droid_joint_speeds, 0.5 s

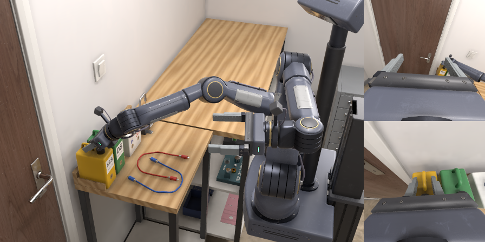R joints -30 80 13 33 107 -48 62, 750 140 169, 76 0 -65, 0 -100 0, 36. L joints 94 -54 -12 128 81 93 91, 230 356 496, 98 17 -7, 17 -98 9, 110. Torso joints 552. Base. Camera 45 1180 1103, 26 -78 -56, -95 -32 0

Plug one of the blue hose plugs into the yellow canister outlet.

[-0.04, -0.29, 0.04, 0.28, 0.04, -0.20, 0.09, 0.67, 0.00, 0.00, 0.00, 0.00, 0.00, 0.00, 0.00, 0.00, 0.000, 0.000, 0.000, 0.000]
